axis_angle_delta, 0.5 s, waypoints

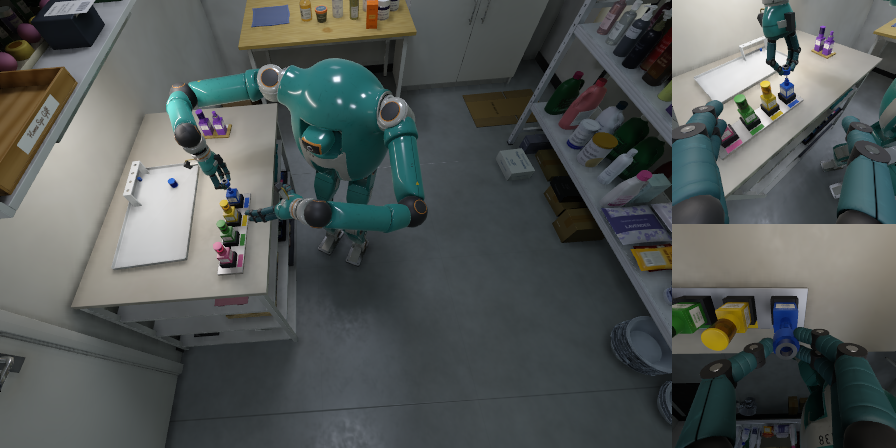R 407 -259 1002, -8 8 -99, -83 -55 2, 20, tips 0 -18 145, 12 18 146, -12 18 146. L 459 -6 1097, -16 -87 -47, -97 22 -8, 126, tips 0 75 145, 12 -74 147, -12 -74 147. Base. Camera 853 464 1874, -45 -27 -85, -44 89 -5

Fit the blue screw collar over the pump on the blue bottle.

right position: -0.3 0.0 -1.9; gripper: 0.5; thumb: 0.0 2.0 -0.9; index: 0.0 -1.7 -0.6; middle: 0.0 -1.7 -0.6
left position: 0.0 0.0 0.0
